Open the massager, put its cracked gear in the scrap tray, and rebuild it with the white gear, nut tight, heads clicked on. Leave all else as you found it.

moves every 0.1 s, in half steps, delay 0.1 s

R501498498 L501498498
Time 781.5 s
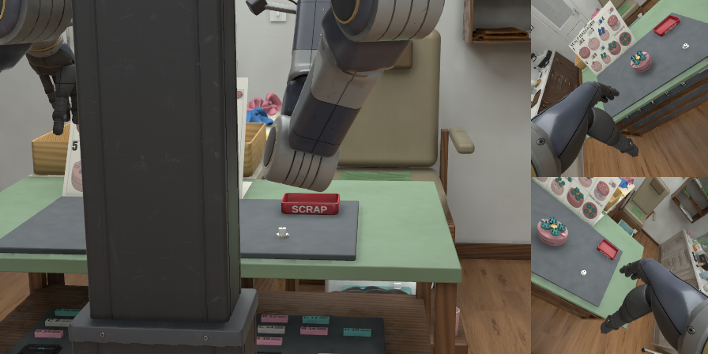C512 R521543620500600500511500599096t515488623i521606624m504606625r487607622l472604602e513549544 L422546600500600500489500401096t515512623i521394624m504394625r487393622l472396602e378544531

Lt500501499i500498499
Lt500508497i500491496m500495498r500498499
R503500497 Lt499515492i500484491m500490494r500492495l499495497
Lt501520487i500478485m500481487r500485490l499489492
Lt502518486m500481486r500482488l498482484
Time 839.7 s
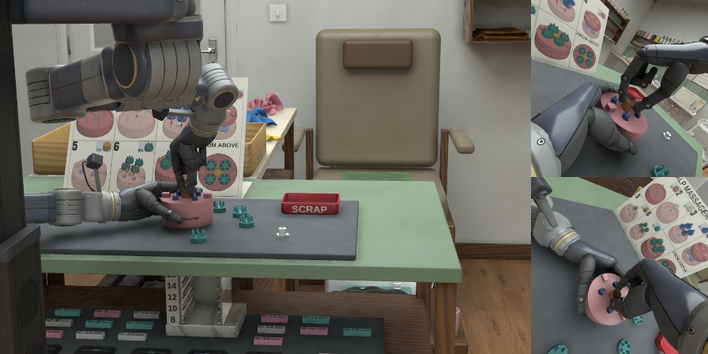C512 R460591677500600499441501581008t515530624i515561625m507546563r490543556l478542550e413537615 L460601676594525478473519406096t515510624i521389622m504395626r488398623l472399604e356588603

R503500497501396502500
R501500498498396501500e579512541
R501500498498396501500
R503500497500396500500t500512497i502488497e564482533
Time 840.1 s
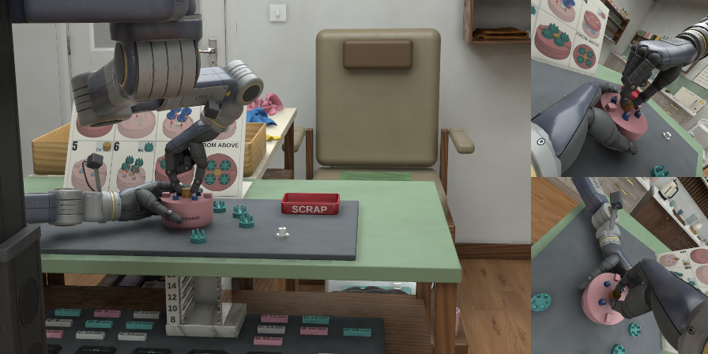C512 R460591677500600500401500515008t516530624i515561625m507546563r490543556l478542550e430540626 L460601676594525479473519406096t515510624i521389622m504395626r488398623l472399604e356588603

R503500497500424500500t500506499i501494499e539464526
R502498499500466500500t500499500i500499500 Lt498485502i498505501
Rt500498500i500501499
R501500498t499496500i500502499
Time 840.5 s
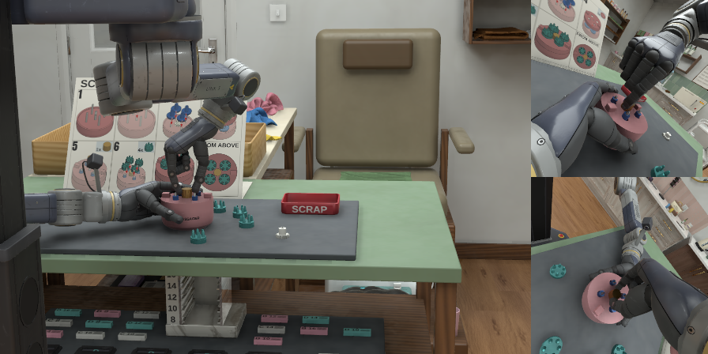C512 R460591677499600500404499471009t516530624i515562626m507545563r490543556l478542550e439536630 L460601676594525478473519406096t515509624i521390622m504395626r488398623l472399604e356588603

Ri500502499
Rt500498500
hold
hold
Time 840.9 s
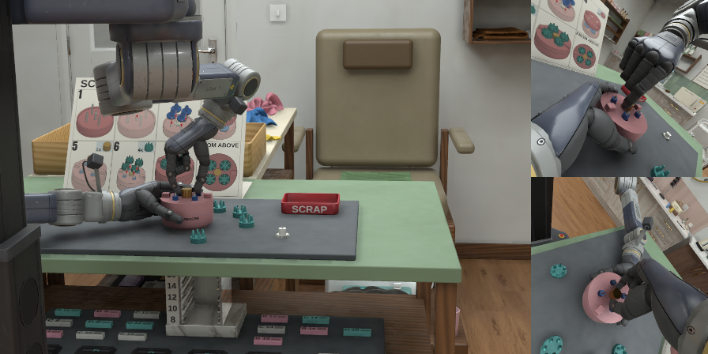C512 R460591677500600500404500471013t516527624i515565625m507545563r490543556l478542550e439536630 L460601676594525478473519406096t515509623i521390621m504395626r488398623l472399604e356588603

Ri500501500m500500501
Rm500500502r500499501l500499501
Ri500502500m500498503r500498502l501498502
Rm500499504r500497503l501498503
Rm500499505r500499506l500499502
Rt499500500m499500505l500499505
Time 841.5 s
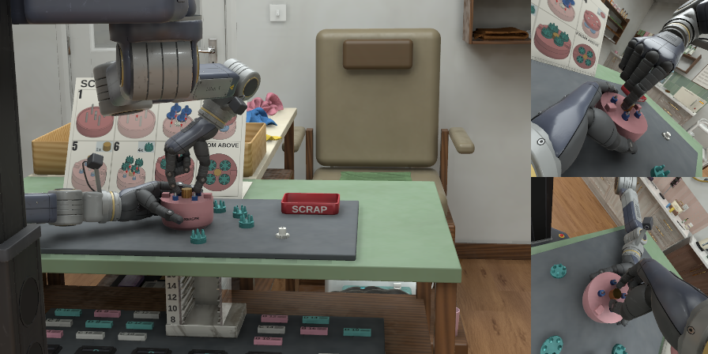C512 R460591677500600500404500471014t516527624i515567625m507544567r490541558l478540553e439536630 L460601676594525478473519406096t515509623i521390621m504395626r488398623l472399604e356588603

Rm499500505r500499503
R499500496m499499503r500500502
Rm500500502r500500502l501500502
Rr500500502
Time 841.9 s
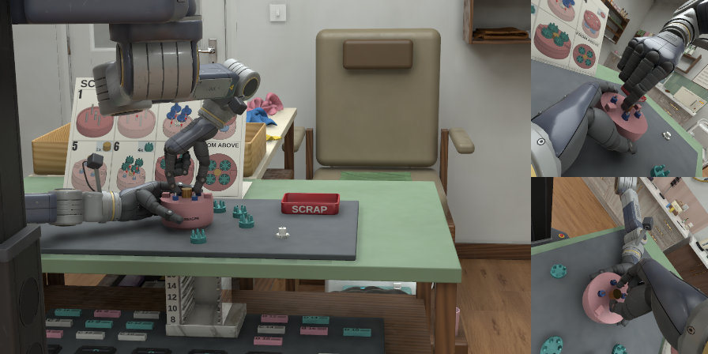C512 R460591677500600500404500471013t515527624i515567625m506543572r490540563l478539557e438536630 L460601676594525478473519406096t515509623i521390621m504395626r488398623l472399604e356588603

Rm500500502r500500502l501500502
Rt500499500r500500502
R499498498500504500500
R500494500500514500500
R500488500500532500500
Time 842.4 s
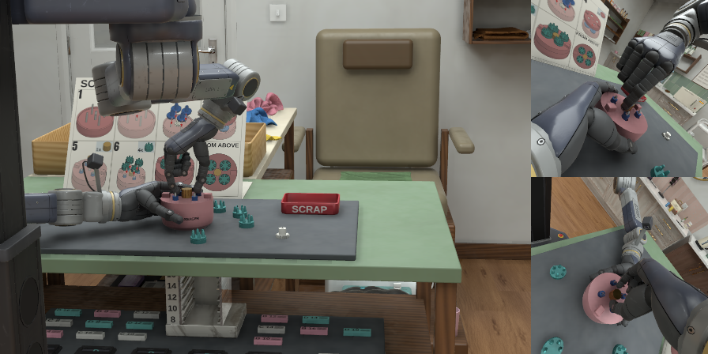C512 R460591677500600499404500473014t515526624i515567625m506543574r490540566l479539559e438536630 L460601676594525478473519406096t515509623i521390621m504395626r488398623l472399604e356588603

R500490500500566500500e468484491
R499496498500594500500e446480481
R499498498500606500500
R499500498500608500500e428484463
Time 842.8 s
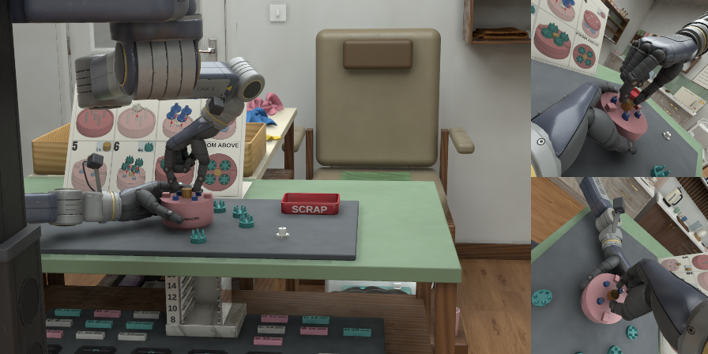C512 R460590677499600499404500528014t515526624i515567625m506543574r490540566l479539559e431533628 L460601676594525478473519406096t515509623i521390621m504395626r488398623l472399604e356588603

R499498498499608498500
R499498498499606498500e420482442
R499498498499606498500
R501500498499604498500e426482428
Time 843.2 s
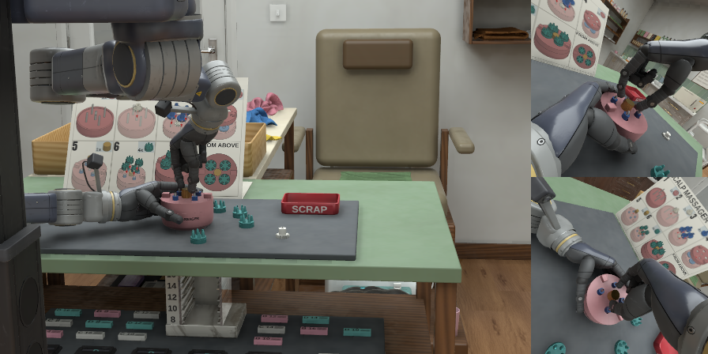C512 R460590677499600499455501589014t515526624i515567625m506543574r490540566l479539559e414530617 L460601676594525478473519406096t515509623i521390621m504395626r488398623l472399604e356588603

R499498498499596498500
R500498500499588498500e454466445
R500498500499578498500e470456461
R498498501499568498500
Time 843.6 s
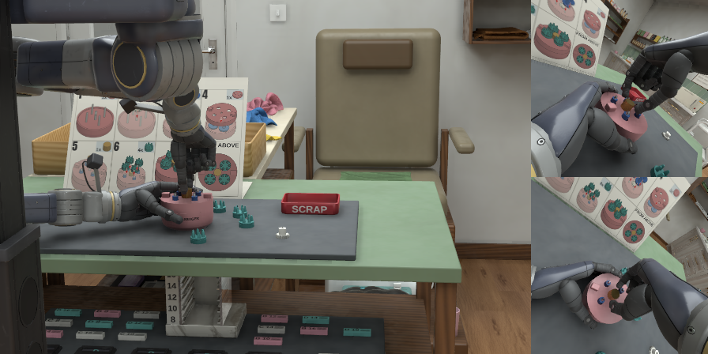C512 R460590677498600499525502597014t515526624i515567625m506543574r490540566l479539559e401524603 L460601676594525478473519406096t515509623i521390621m504395626r488398623l472399604e356588603

R499498502499564498500
R497498503499562498500
R499498502499564498500
R500500500499566498500e503574491
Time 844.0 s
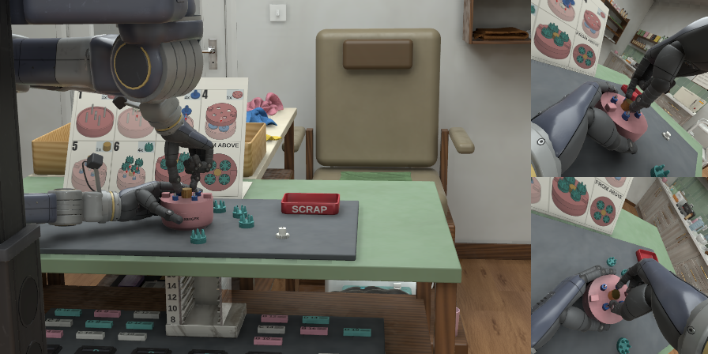C512 R460590677499600499568502574014t515526624i515567625m506543574r490540566l479539559e397522597 L460601676594525478473519406096t515509623i521390621m504395626r488398623l472399604e356588603

R502500499499570498500e517594501
R501502498500582500500
R501502498500596500500
R502500499500604500500 Lt499486503i499504502m501511501r499505501
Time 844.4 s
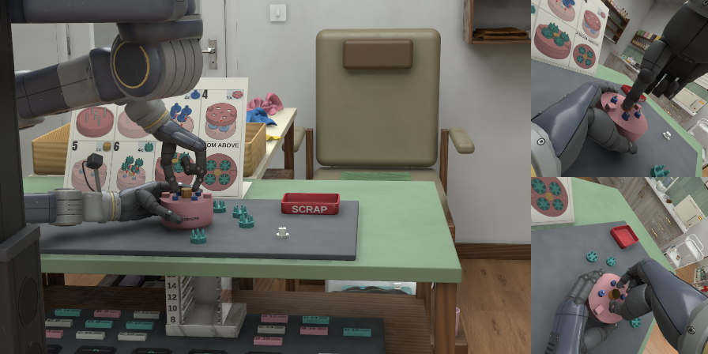C512 R460590677499600499597501524014t515526624i515567625m506543574r490540566l479539559e400538597 L460601676594525478473519406096t515509623i521390621m504395626r488398623l472399604e356588603

R502500499500606500500
R502502499498582501500e555474573
R504506499498550501500
R501504498501524502500
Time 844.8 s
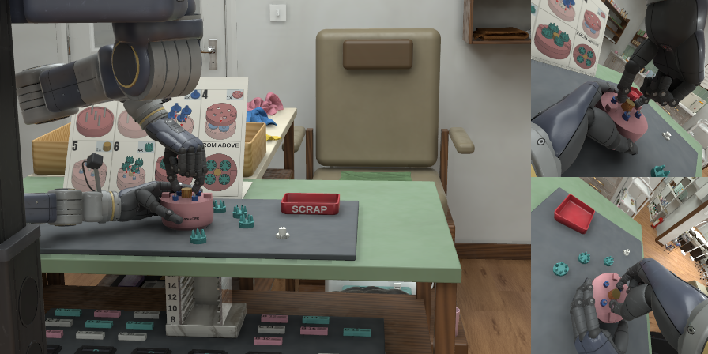C512 R460591677501600499591499459014t515526624i515567625m506543574r490540566l479539559e410536612 L460601676594525478473519406096t515510623i522390622m505396626r487398623l472399604e356588603

hold
R499500498501502502500
Rt500501500
Rt500504500i500497500
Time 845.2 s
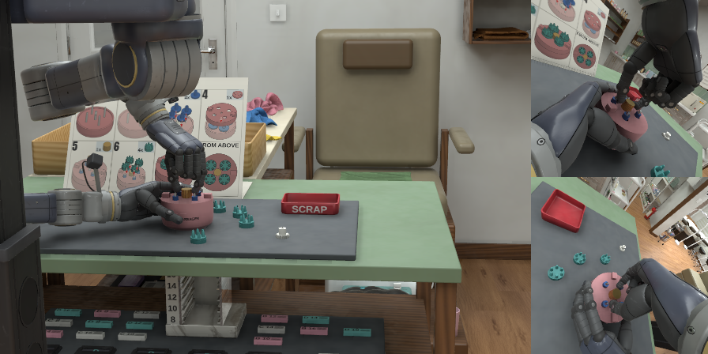C512 R460591677500600499588499452014t515526624i515567625m506543574r490540566l479539559e412535615 L460601676594525478473519406096t515509623i522390622m505395626r487398623l472399604e356588603

hold
Ri500497500
Rt500503500i500496500
hold
Rt500503500i500501500
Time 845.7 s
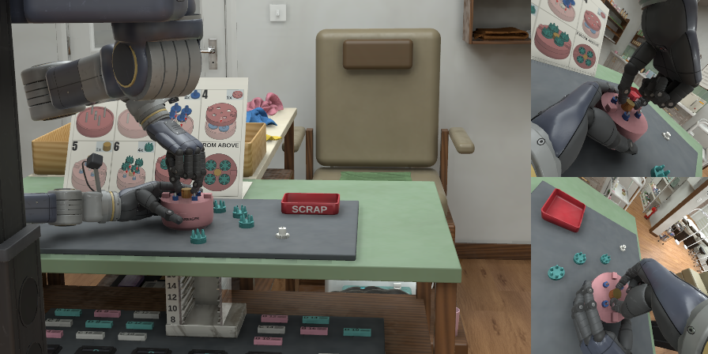C512 R460591677500600499588500452008t515530624i515564625m506543574r490540566l479539559e413535615 L460601676594525478473519406096t515509623i522390622m505396626r487398623l472399604e356588603

Rt500502499i500497499
Rt501506498i501492498m500500498r500500498l500500499
Rt501510497i502487497m500500497r500500497l500500497
R502498499500496500500t501511497i502488496m500500497l501500497
R500500500501464502500i502488496m500500497r500500497e476502476
R499500498501424502500m500500497r500500497l501501498
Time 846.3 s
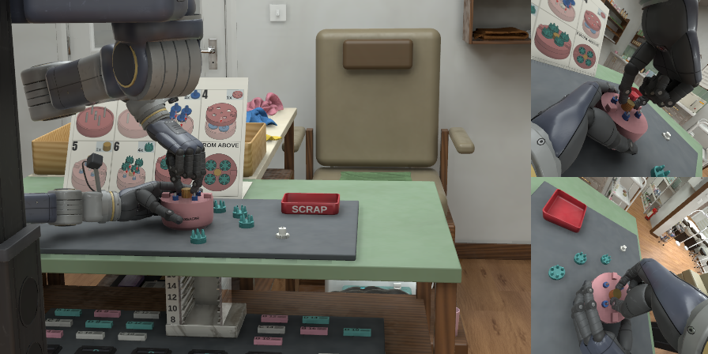C512 R460591677500600499590500457006t515532624i516562625m506543571r490540563l479539557e413535615 L460601676594525478473519406096t515510623i522390622m505396626r487398623l472399604e356588603

R499498496500402500500m500500497l500500498e442516425 Li498505501m499510501r501505501
R499498498502396499500t500511497m500500497r500500497l500500498
R499498498502402499500m500500497l500500498e463496444
R499498498502412499500
